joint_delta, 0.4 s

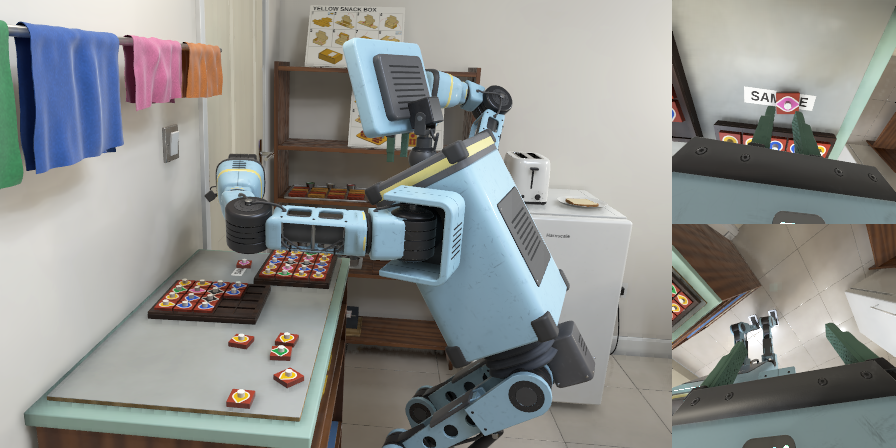R joints 37 129 33 121 143 -96 45, 311 -300 1133, 0 0 -100, 0 -100 0, 110. L joints 122 30 -78 88 90 -103 74, 561 151 927, 0 1 -100, 26 -97 -1, 25. Torso joints 329. Base. Camera -266 1342 1392, 41 -87 -27, -90 -43 3

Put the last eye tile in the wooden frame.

L491493496495489510497500 B500500500
